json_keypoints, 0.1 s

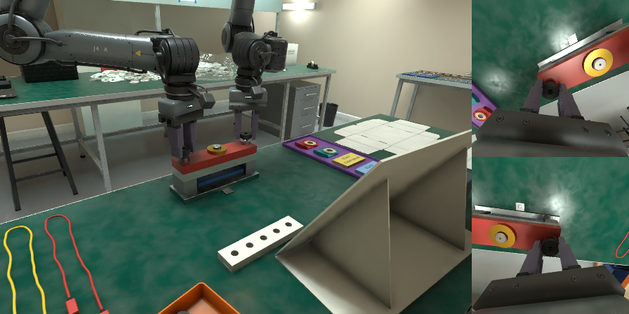R 217 -98 907, 0 0 -100, 33 -94 0, 33. L 212 94 906, 0 0 -100, -60 -80 0, 32. Base. Camera 788 -382 1179, -72 55 -42, 60 80 3
{"right": {"points": [216.7, -97.7, 1026.8, 207.9, -73.0, 906.8, 225.5, -122.8, 906.8]}, "left": {"points": [212.4, 93.7, 1026.2, 196.6, 72.8, 906.2, 228.0, 114.5, 906.2]}, "base": [0.0, 0.0, 0.000]}

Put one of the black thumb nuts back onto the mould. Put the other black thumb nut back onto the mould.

{"right": {"points": [216.5, -97.6, 1024.9, 205.9, -67.6, 904.9, 227.2, -127.8, 905.0]}, "left": {"points": [213.3, 93.2, 1024.3, 193.9, 67.6, 904.3, 232.6, 118.8, 904.2]}, "base": [-0.1, 0.2, 0.000]}
